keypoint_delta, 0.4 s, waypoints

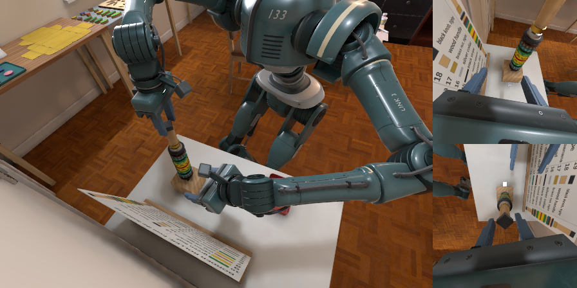R -159 381 371, 0 100 0, -25 0 -97, 43. L -90 507 263, -66 61 44, 56 0 83, 74. Base. Camera 728, -7 79 61, 100 8 0

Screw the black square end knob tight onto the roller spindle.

R500500500448501491551501509 L500500500 B500500500
